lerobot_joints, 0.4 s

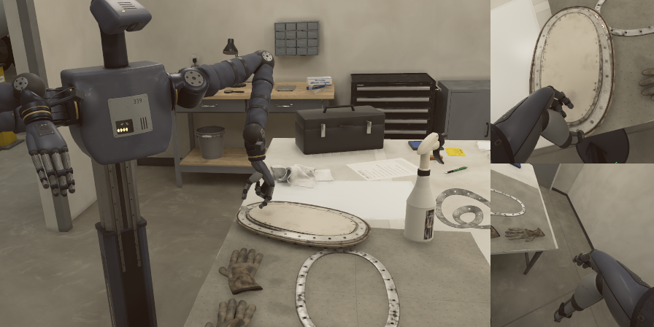R joints 110 82 -87 141 -102 83 -121, 399 -280 352, 0 0 -100, 100 0 0, 96, tips 15 -12 123, 21 106 124, 4 106 125, -13 107 122, -28 104 102. L joints 44 104 -95 140 41 -42 121, 242 344 80, -8 -56 -82, -48 -70 53, 32, tips 15 -14 125, 15 -79 125, 7 -43 75, -10 -40 67, -21 -39 60. Torso joints 903. Camera 1464 -494 719, -79 52 -32, 56 82 -4
{"right_j1.pos": 109.7, "right_j2.pos": 82.1, "right_j3.pos": -86.8, "right_j4.pos": 140.6, "right_j5.pos": -102.3, "right_j6.pos": 83.1, "right_j7.pos": -120.8, "right_grip.pos": 100, "right_thumb_x.pos": 15.0, "right_thumb_y.pos": -12.0, "right_thumb_z.pos": 123.1, "right_index_x.pos": 21.1, "right_index_y.pos": 105.6, "right_index_z.pos": 124.2, "right_middle_x.pos": 4.0, "right_middle_y.pos": 106.3, "right_middle_z.pos": 125.3, "right_ring_x.pos": -12.5, "right_ring_y.pos": 106.7, "right_ring_z.pos": 121.6, "right_little_x.pos": -28.1, "right_little_y.pos": 104.4, "right_little_z.pos": 102.2, "left_j1.pos": 43.6, "left_j2.pos": 104.1, "left_j3.pos": -94.8, "left_j4.pos": 139.5, "left_j5.pos": 41.0, "left_j6.pos": -42.3, "left_j7.pos": 120.7, "left_grip.pos": 33, "left_thumb_x.pos": 14.9, "left_thumb_y.pos": -14.1, "left_thumb_z.pos": 124.6, "left_index_x.pos": 15.0, "left_index_y.pos": -79.0, "left_index_z.pos": 125.3, "left_middle_x.pos": 6.5, "left_middle_y.pos": -43.4, "left_middle_z.pos": 74.6, "left_ring_x.pos": -9.6, "left_ring_y.pos": -40.0, "left_ring_z.pos": 66.5, "left_little_x.pos": -21.4, "left_little_y.pos": -39.0, "left_little_z.pos": 59.6, "t1.pos": 902.9}

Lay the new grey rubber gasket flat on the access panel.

{"right_j1.pos": 109.7, "right_j2.pos": 82.1, "right_j3.pos": -86.8, "right_j4.pos": 140.6, "right_j5.pos": -102.3, "right_j6.pos": 83.1, "right_j7.pos": -120.8, "right_grip.pos": 100, "right_thumb_x.pos": 14.9, "right_thumb_y.pos": -12.0, "right_thumb_z.pos": 123.1, "right_index_x.pos": 21.1, "right_index_y.pos": 105.6, "right_index_z.pos": 124.2, "right_middle_x.pos": 3.9, "right_middle_y.pos": 106.3, "right_middle_z.pos": 125.3, "right_ring_x.pos": -12.6, "right_ring_y.pos": 106.7, "right_ring_z.pos": 121.6, "right_little_x.pos": -28.1, "right_little_y.pos": 104.3, "right_little_z.pos": 102.2, "left_j1.pos": 41.1, "left_j2.pos": 110.4, "left_j3.pos": -98.2, "left_j4.pos": 141.4, "left_j5.pos": 33.6, "left_j6.pos": -35.3, "left_j7.pos": 115.7, "left_grip.pos": 57, "left_thumb_x.pos": 14.9, "left_thumb_y.pos": 0.9, "left_thumb_z.pos": 124.5, "left_index_x.pos": 15.0, "left_index_y.pos": -94.0, "left_index_z.pos": 125.3, "left_middle_x.pos": 6.6, "left_middle_y.pos": -43.5, "left_middle_z.pos": 74.2, "left_ring_x.pos": -9.7, "left_ring_y.pos": -40.0, "left_ring_z.pos": 66.6, "left_little_x.pos": -21.2, "left_little_y.pos": -39.0, "left_little_z.pos": 59.7, "t1.pos": 902.9}
